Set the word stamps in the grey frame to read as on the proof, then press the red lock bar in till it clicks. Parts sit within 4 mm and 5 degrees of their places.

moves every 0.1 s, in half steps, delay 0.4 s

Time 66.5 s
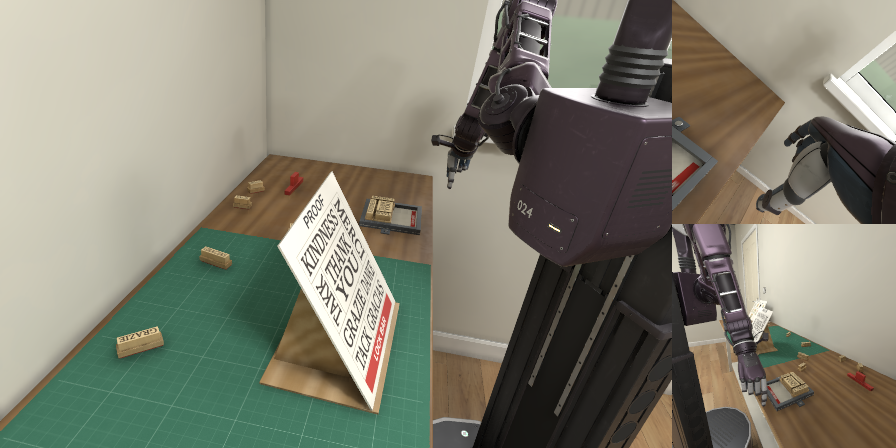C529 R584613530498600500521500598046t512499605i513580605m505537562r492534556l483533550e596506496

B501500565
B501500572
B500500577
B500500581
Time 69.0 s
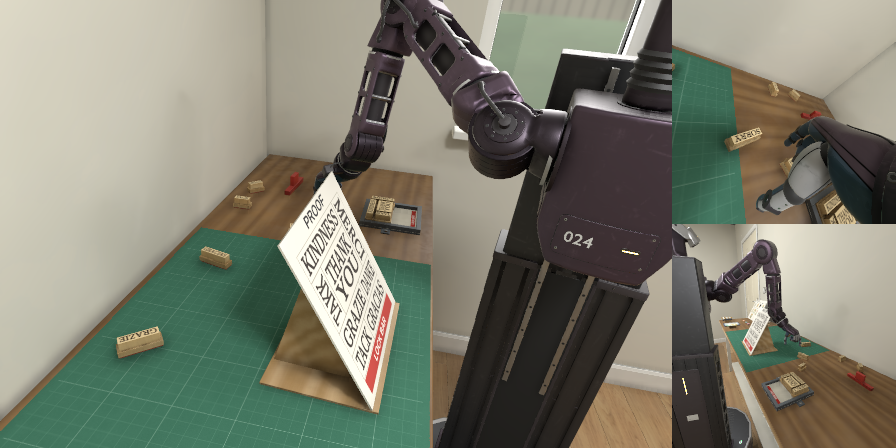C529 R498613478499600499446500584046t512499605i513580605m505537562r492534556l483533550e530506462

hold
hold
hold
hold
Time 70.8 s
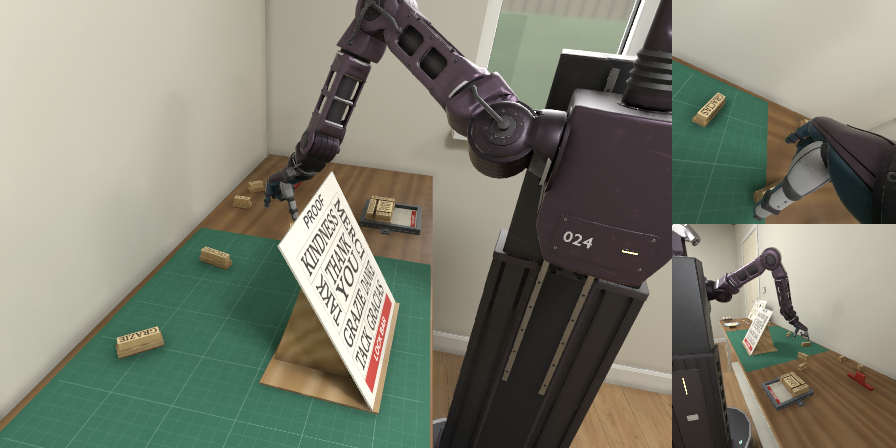C529 R469614470500600499422500563055t512493604i513586605m505537562r492534556l483533550e519509458

R414510415501456502500
R422510407500456500500
R432512401500458500500
R439512396499456503500
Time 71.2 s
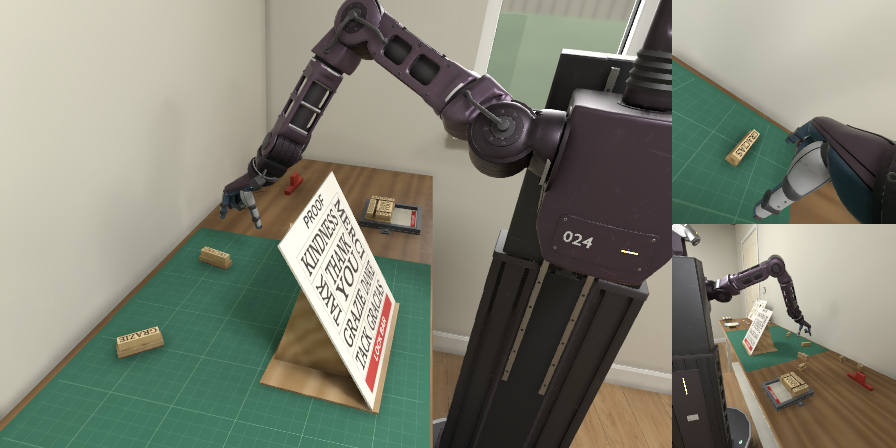C529 R449615457500600499408500539055t512493604i513586605m505537562r492534556l483533550e510515454

R445514391499458503500
R453514388501458502500
R463516386501460502500
R470518382501460502500
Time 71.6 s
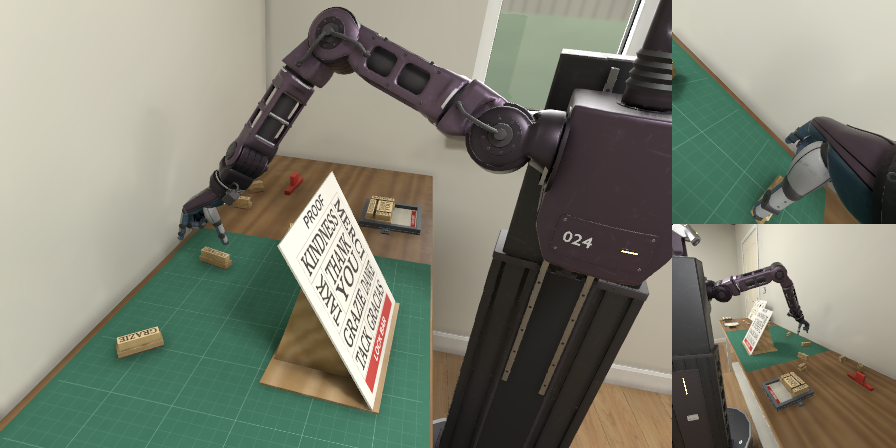C529 R434618439501600500400501510055t512493604i513586605m505537562r492534556l483533550e500521445

R476518382501462502500
R483518383500464500500
R490514394498468501500
R497510410498474501500
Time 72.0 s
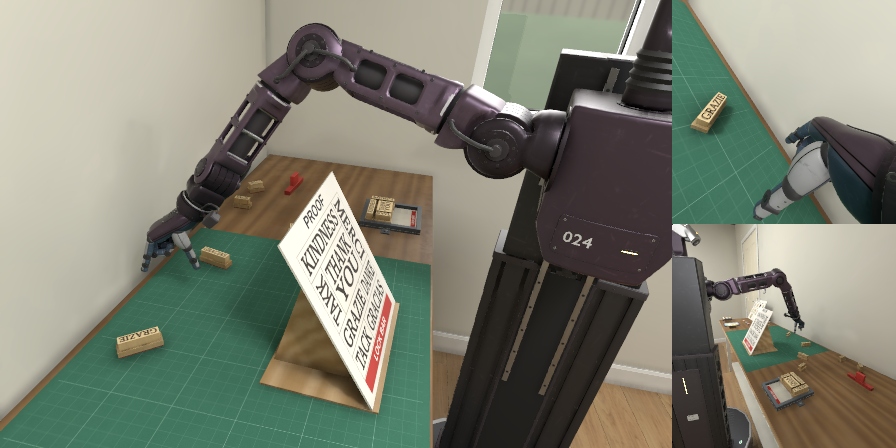C529 R424621418500600500402500481055t512493604i513586605m505537562r492534556l483533550e491526434

R499506435498482501500
R502506458500488500500
R502504480
hold
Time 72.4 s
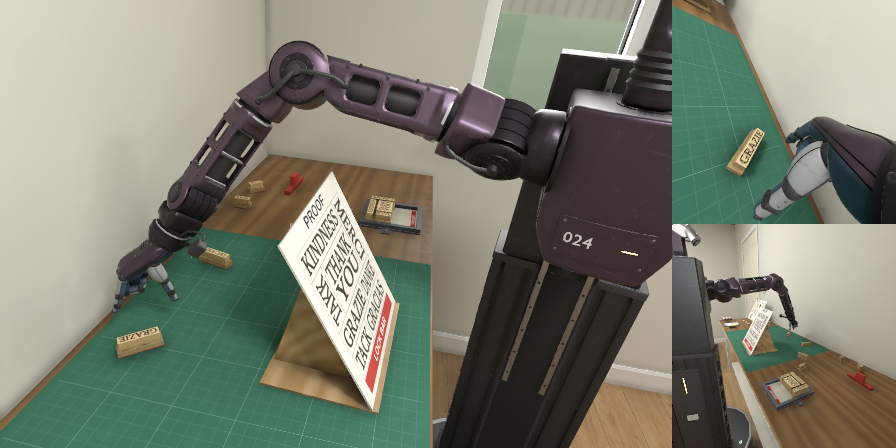C529 R421624396500600500409500459055t512493604i513586605m505537562r492534556l483533550e486531421

hold
hold
hold
hold
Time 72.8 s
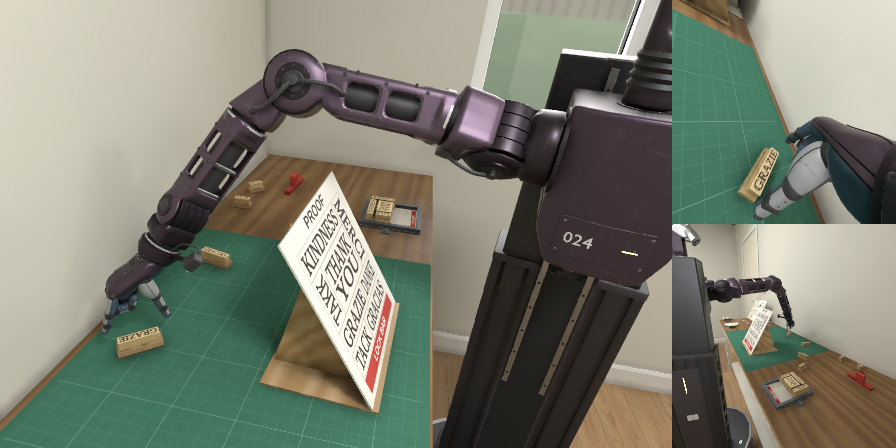C529 R421626388500600500412501453055t512493604i513586605m505537562r492534556l483533550e484533415

hold
R504498500
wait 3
R502510499
R501524497t500501500i500499500
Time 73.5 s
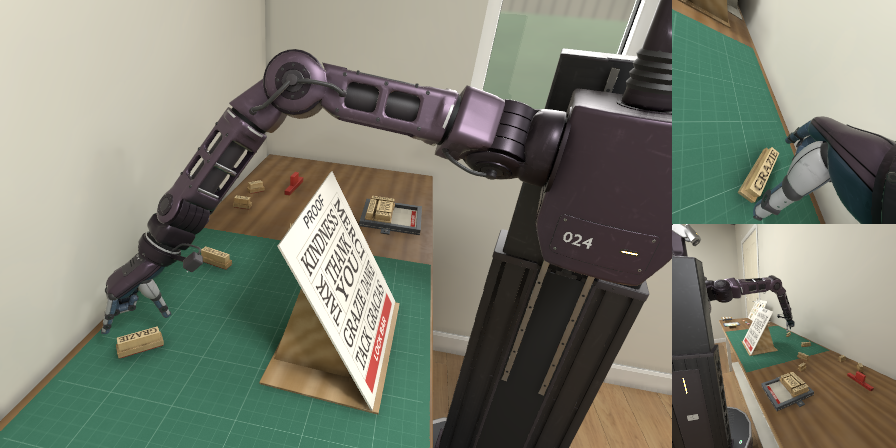C529 R421626389500600500412500453055t512493604i513586605m505537562r492534556l483533550e484533415

R502532499t500506501i500494501m500500499r500500499l500500499
R502530499t500505500i500496500m500500501r499500500l499500500
R503522501t500503501i500497501m500500501l500500499
R502516499t500505501i500495501m500500498r500501498l500500498
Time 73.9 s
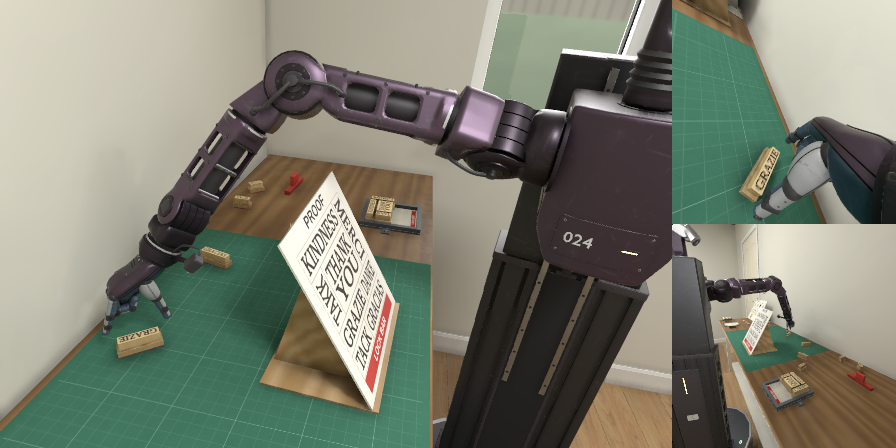C529 R421627389500600500412500453055t512493604i513586605m505537562r492534556l483533550e484534416

Rt500501500i500498500m501500500r500501500l501500500
Rt500505500i500494500m500500498r500500499l500500499
Rm500500498r500500498l500500498
Rt500500499i500499499m500500501r500500501l500500501
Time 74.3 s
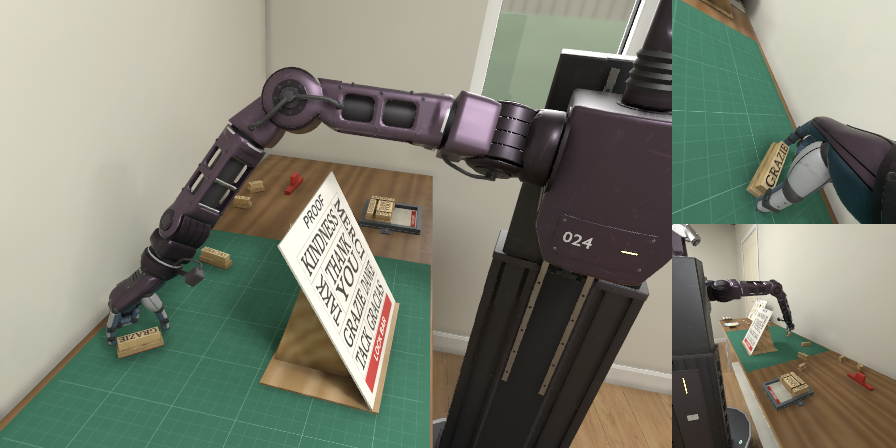C529 R421633389500600500412501453048t512498605i513581606m505536563r491533555l482533550e483540416

Rt500498500i500501500
Rt500503500i500497500m500500501r500501500l500500501
Rt500505500i500495500m500500497r500500497l500500498
Rm500500497r500500497
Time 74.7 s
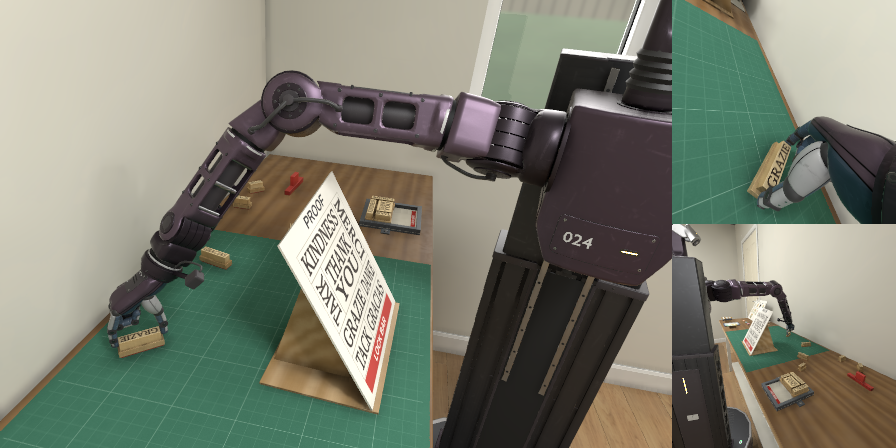C529 R421634388500600500412500453042t513501605i513576606m505537560r492534553l482533548e483541416

Rm500500497r500500498
Rt500506500i500494500m500500497r500500498l501501498
hold
Rr500501498
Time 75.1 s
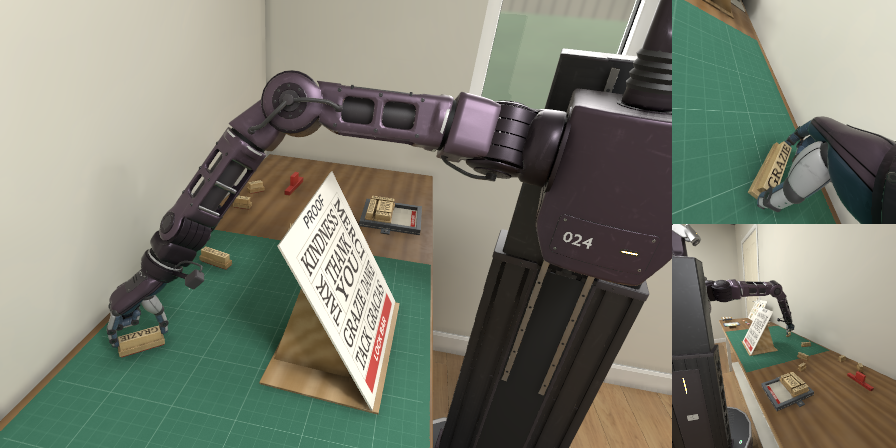C529 R421634388500600500412500453042t513502605i513575606m505537560r492534553l482533548e483541416

Rl500500499
R503496501
R503490501
R504480498
R503468497500498500500
R503446497
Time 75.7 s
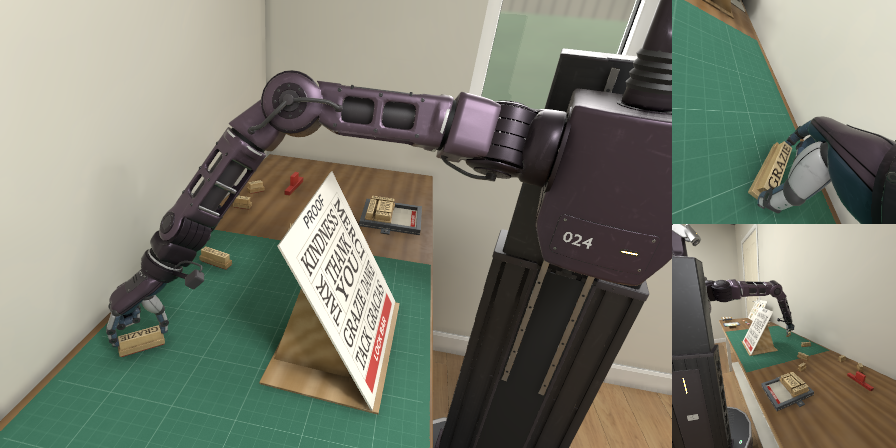C529 R421634388500600500412500453041t513502605i512575605m505536556r492535550l482534546e483541416

R504418498
R504396500
R503390503
R503410503
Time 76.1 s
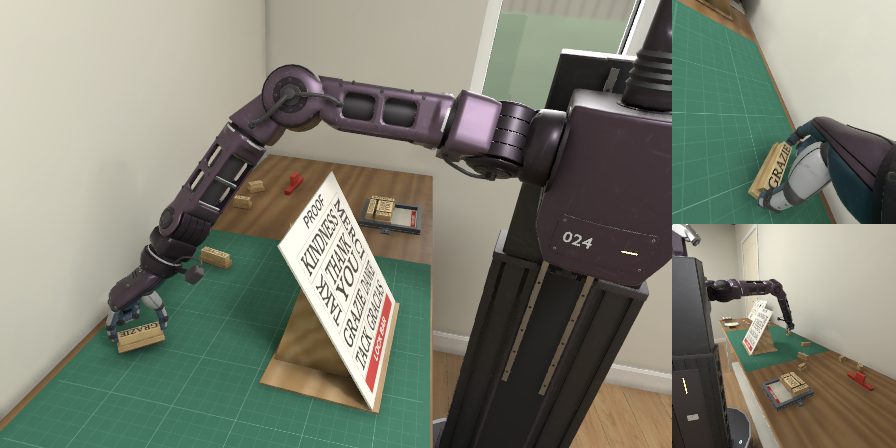C529 R421631388500600500412500452041t513502605i512575605m505536556r492535550l482534545e484538416

R503452501500500500500
hold
hold
hold
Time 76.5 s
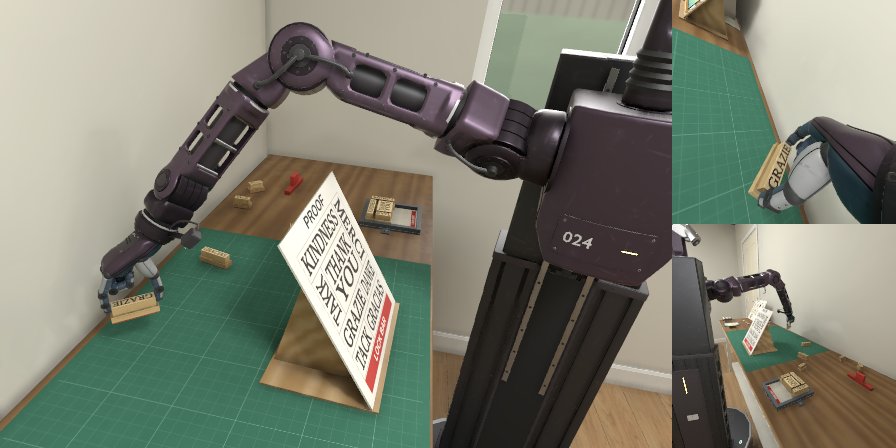C529 R421613388500600500412500452041t513502605i512575605m505536556r492535550l482534545e486522413

hold
R504496498
B500500498
B500500490
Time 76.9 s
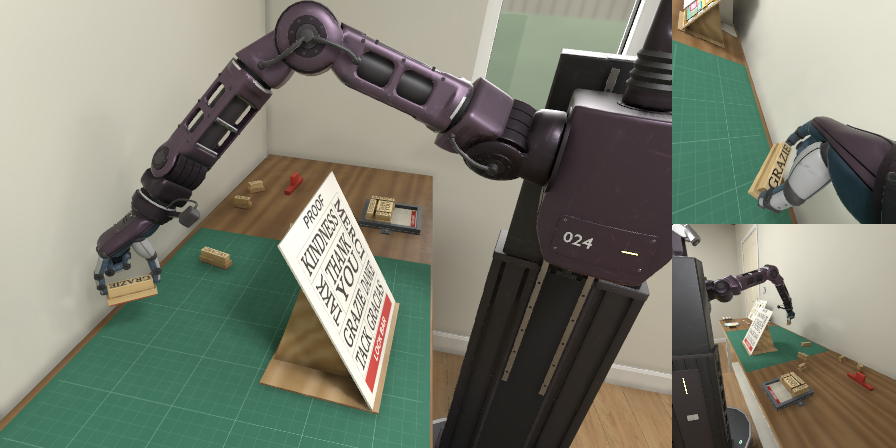C529 R421607389500600500412500452041t513502605i512575605m505536556r492535550l482534545e488517412

B500500478
B500500466
B499500455
B499500444
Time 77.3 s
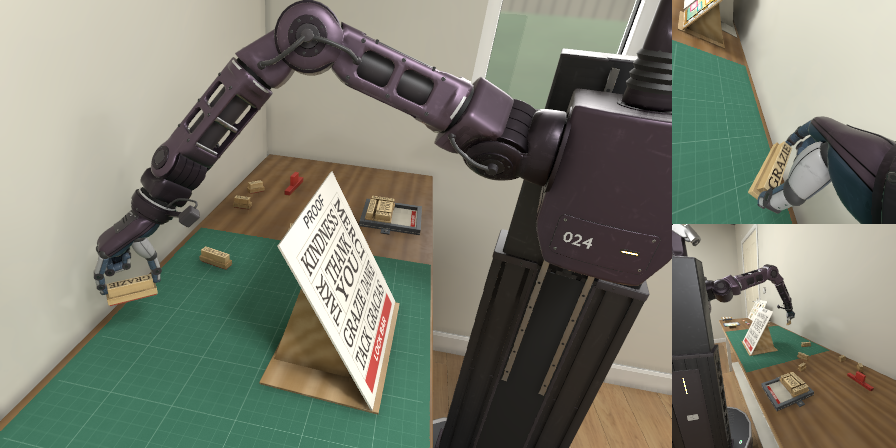C529 R421607389500600500412500452041t513502605i512575605m505536556r492535550l482534545e488517412

B499500436
R503498501 B500501427
B500501423
B499500418
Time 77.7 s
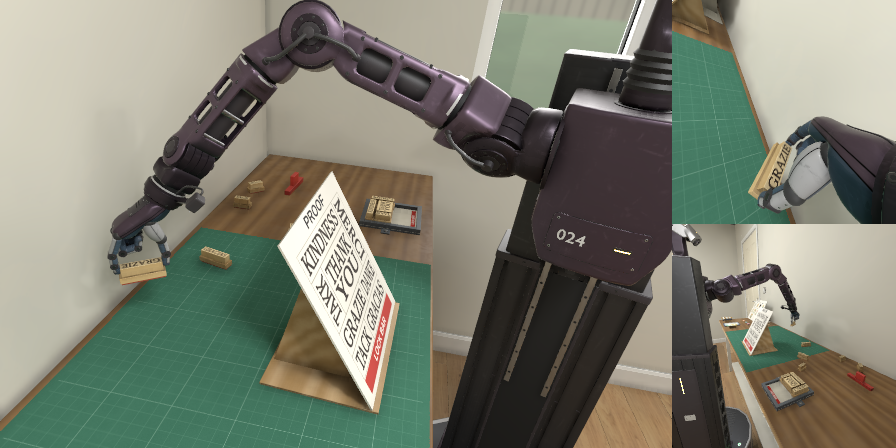C529 R421607405500600500408500460041t513502605i512575605m505536556r492535550l482534545e490517422

B499500418
B499500416
B499501419
B499500423
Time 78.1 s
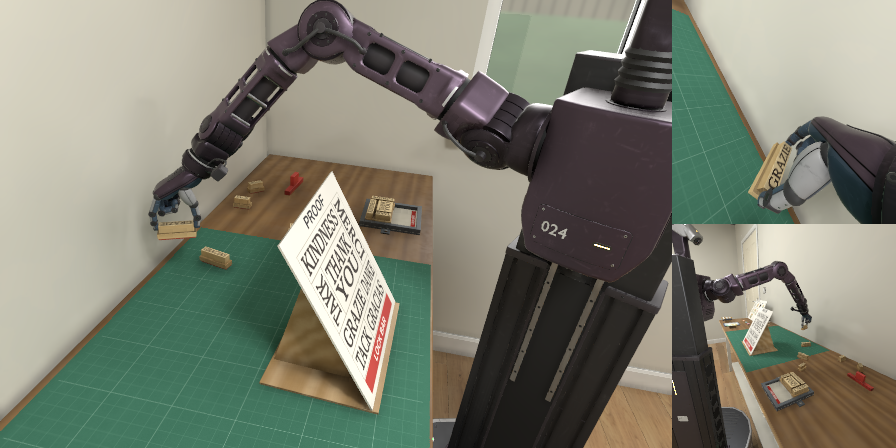C529 R426607442500600500402500479041t513502605i512575605m505536556r492535550l482534545e496517444

B499500428
B500500437
B500501445
B500500454
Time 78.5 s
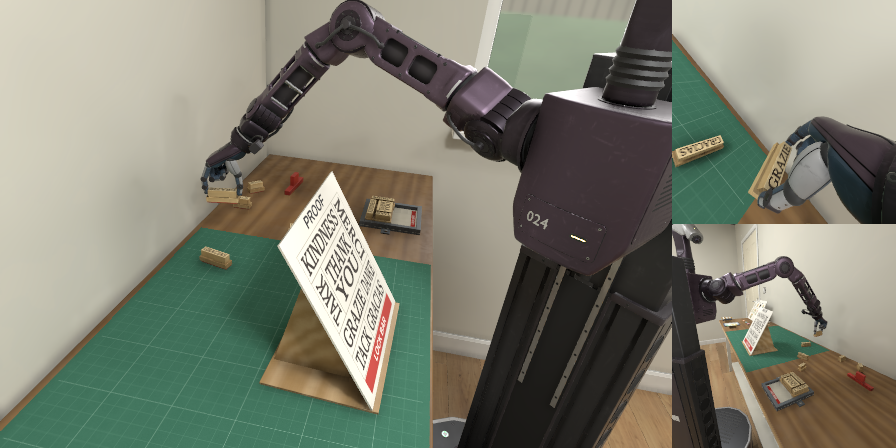C529 R440607482500600500400500503041t513502605i512575605m505536556r492535550l482534545e510517468

B499500466
B500500477
B500500490
hold
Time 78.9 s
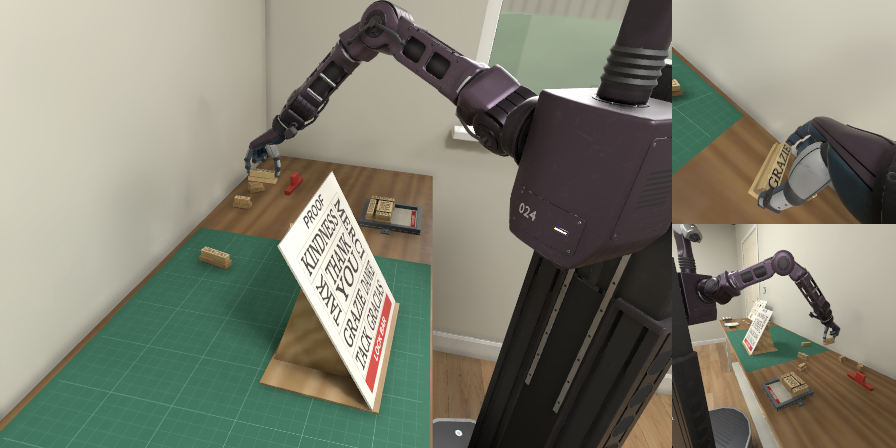C529 R459607512500600500402500521041t513502605i512575605m505536556r492535550l482534545e525517485

hold
Rt499506500i501494500m500501499
hold
hold
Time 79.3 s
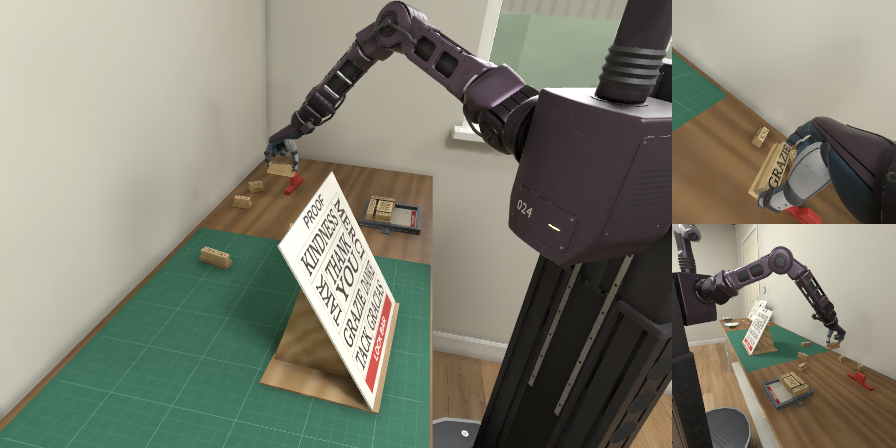C529 R468607522500600500404500528041t513502605i512575605m505536556r492535550l482534545e531517490

hold
R514500497500506500500
R530502495500516500500
R559504492500530500500
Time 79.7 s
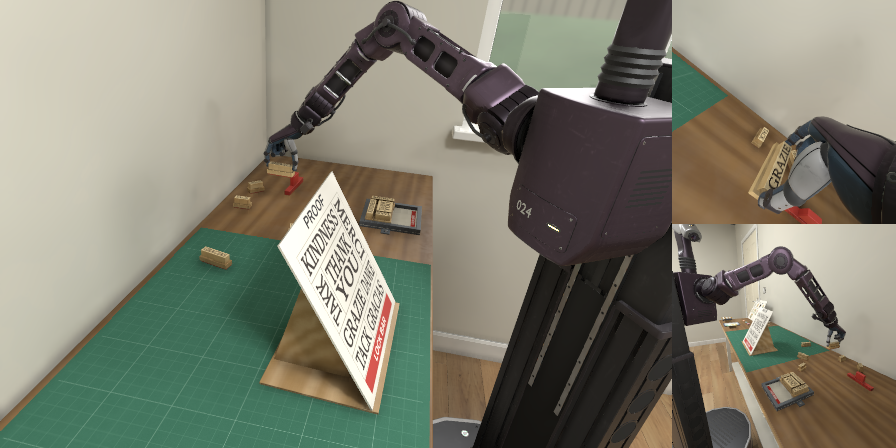C529 R467607522500600500404500528042t512502604i513575605m505537556r492535550l482534545e531517490

R584506489500544500500
R606512485500554500500t501507501
R613516482501560498500e584496537
R616520480501562498500
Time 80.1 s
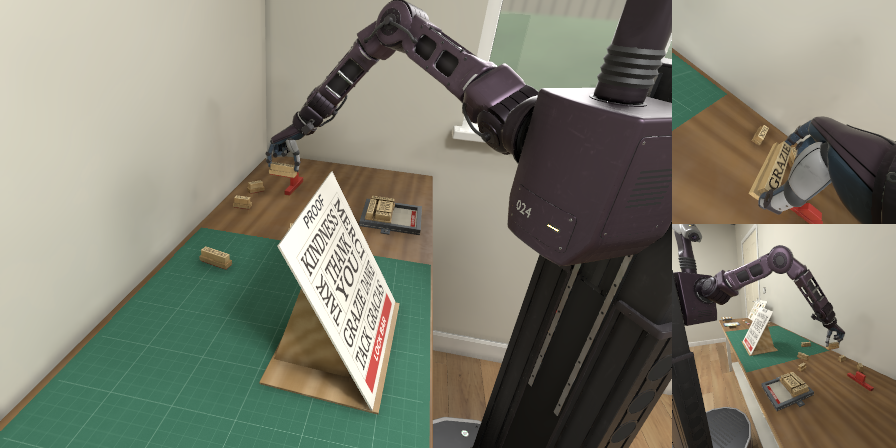C529 R469607521500600500405500532042t512502604i513575605m505537556r492535550l482534545e533516491

R619520484501564498500
R619522484501564498500
R621524485501564498500
R620526486501564498500
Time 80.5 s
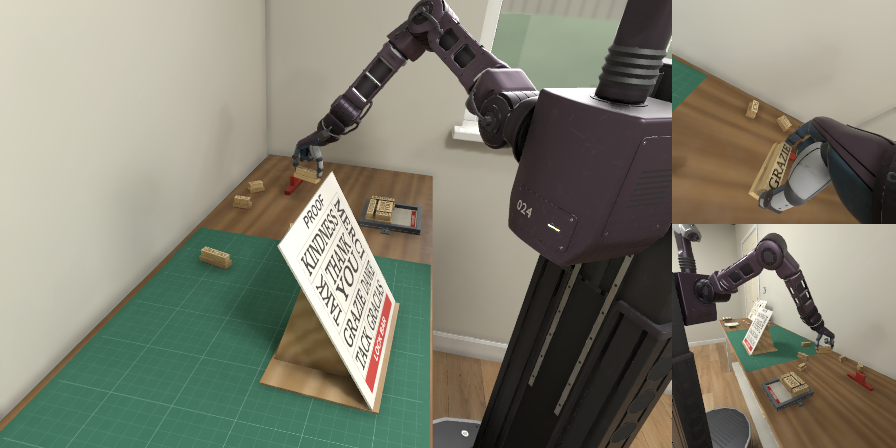C529 R488609519499600500421500562042t512502605i513575605m505537556r492535550l482534545e551515500

R620528486501564498500
R620528486499564497500
R616526485499562497500
R604520489501556498500t502506500i500494500
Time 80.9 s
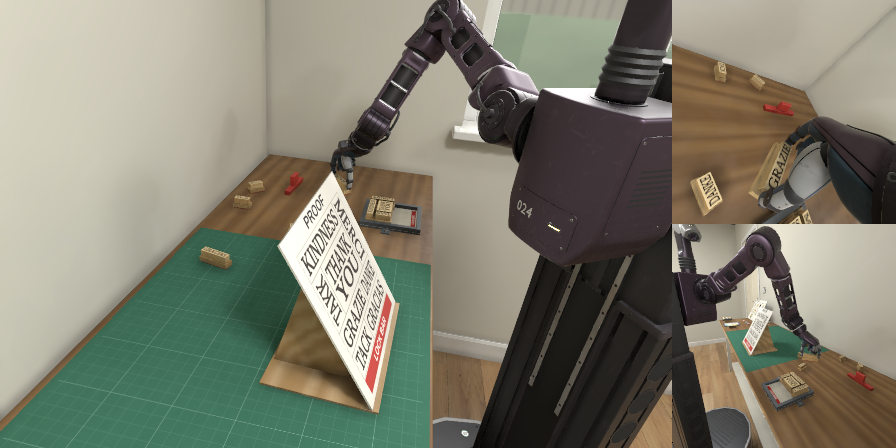C529 R511614516499600500454500589042t512502605i513575605m505537556r492535550l482534545e559514502

R589518489501548498500
R563520493501534498500
R541522495501522498500
R519514497
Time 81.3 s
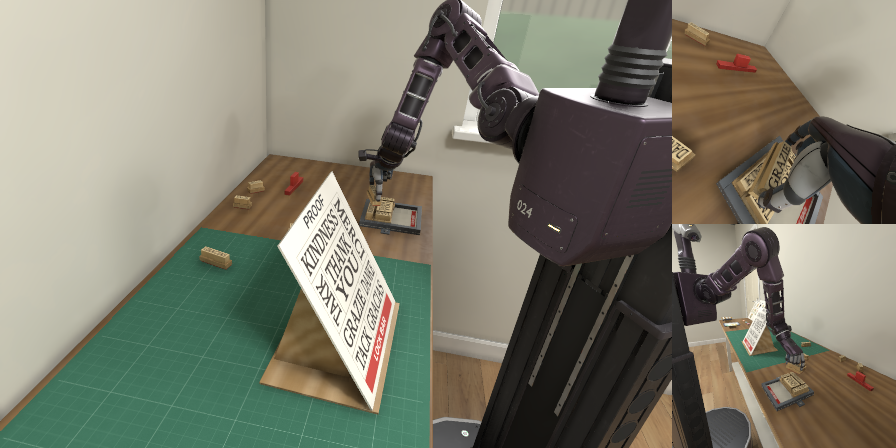C529 R534619513499600499494501600042t512502605i513575605m505537556r492535550l482534545e562515504

R507504499501504498500
Rt499506501
hold
R499500497
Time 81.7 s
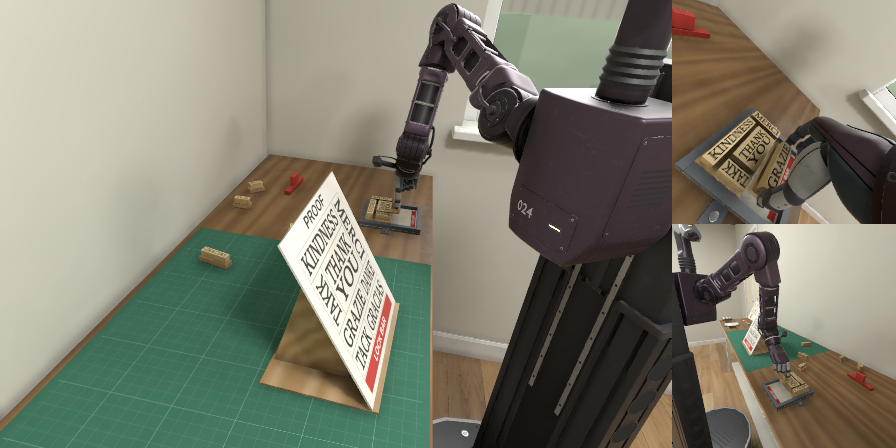C529 R547623512500600500519500598042t514502604i513575605m505537556r492535550l482534545e562518505

hold
hold
hold
hold
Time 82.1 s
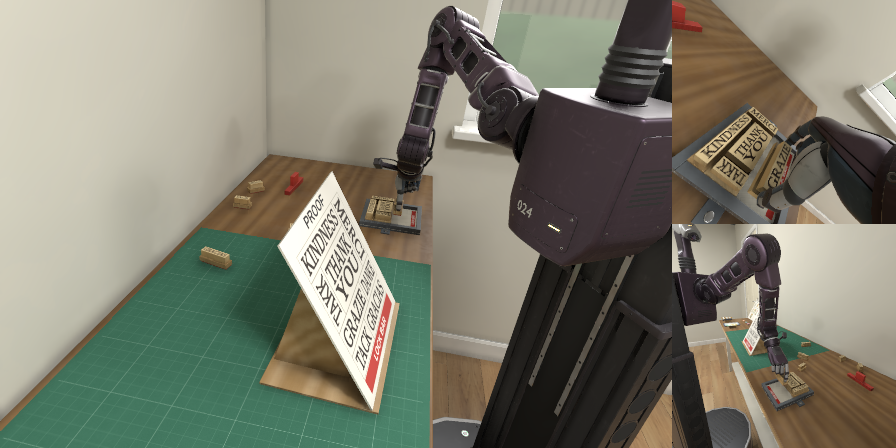C529 R548624512500600500521500598042t513501605i513575605m505537556r492535550l482534545e562519505

R503512499499502502500
R505524498498502504500
R503528497
R501522498
R500518500
R501514498
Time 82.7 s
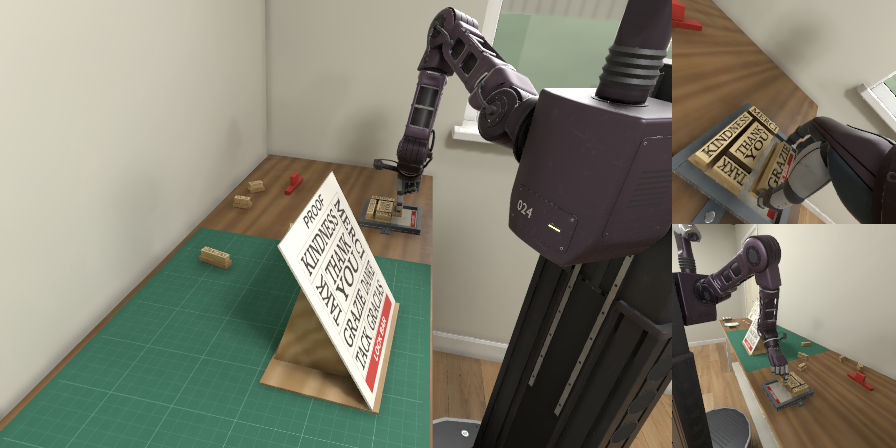C529 R548625512500600500522501598042t513501605i513575605m505537556r492535550l482534545e562519505

R498512495
R494512493
R493510495
R495506496t500505500i500496501
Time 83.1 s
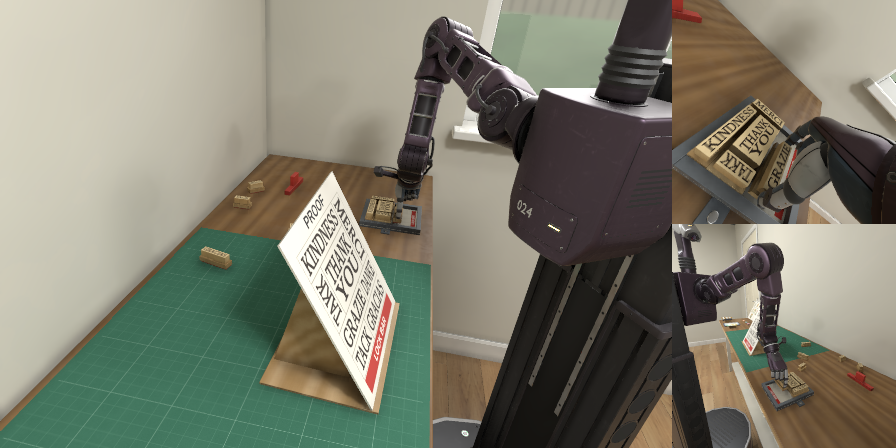C529 R549630512499600499522501598042t513501605i513575605m505537556r492535550l482534545e560524506

R497502497t500502500i500499500
Rt500499500i500501500
Rt500497500i500502499
Ri500502500
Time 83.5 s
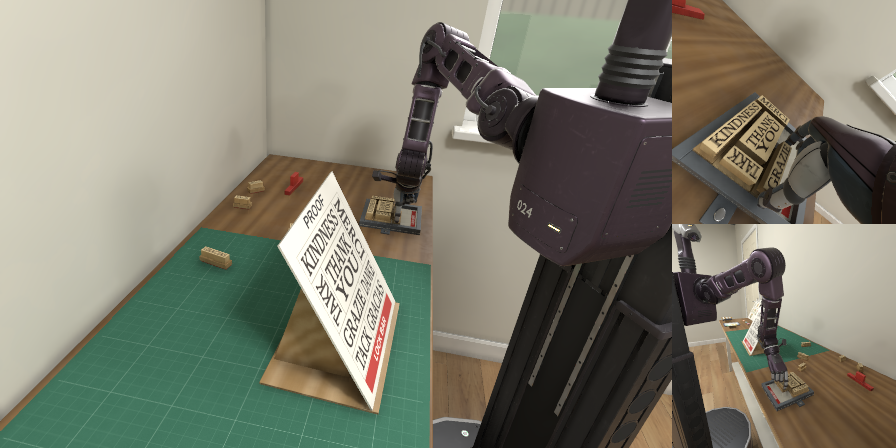C529 R548632512499600499522501598042t513501605i513575605m505537556r492535550l482534545e559527507

hold
Rt500501500i500503500m500500502r500500501l500500501
Rt500501500i500502500m500499504r500500502
Rm500500505r500500503
Rm500499504l500500501
Rt500499500m500500503l500500501
Rr500500502l500500501
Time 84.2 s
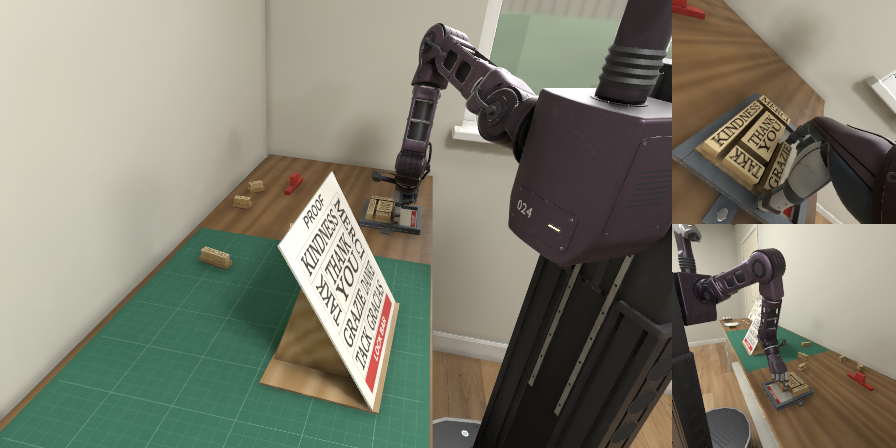C529 R548633512499600499522501598046t513499605i513579605m505537556r492535550l482534546e559527507

Rl500500501
Rl500500501
Rr500499501l500500501
Rl500500501
Rr500499501l501499502
R499498497
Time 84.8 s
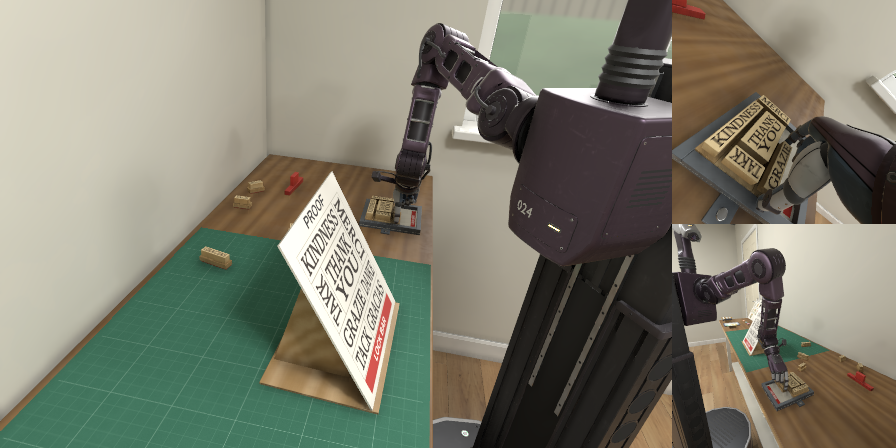C529 R548633512499600499522501598047t513499605i513580605m505537562r492535554l482534548e559527507

R499492497
R499484497
R501474498
R499468497t500505500i500492501
R489468495499498497500t500511500i500486501
R471474492499494493500i500487500
R444482488499488487500t500509500i500490500
